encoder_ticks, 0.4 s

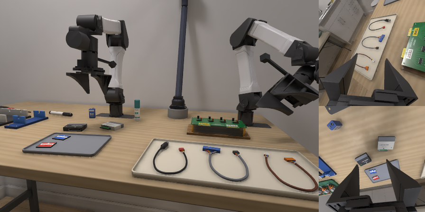R joints 1 -14 111 78 91 6, 244 -296 143, 8 -1 -100, 10 99 -1, 75. L joints -40 -15 135 51 32 55, 310 295 152, 61 -60 -53, -76 -23 -61, 75. Camera 938 99 235, -96 -20 -19, -20 98 1
2054,1892,3311,2937,3082,2121,75,1595,1875,3587,2628,2415,2671,75

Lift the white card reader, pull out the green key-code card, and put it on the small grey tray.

2117,1854,3372,2906,3091,2212,75,1667,1893,3570,2603,2388,2549,75
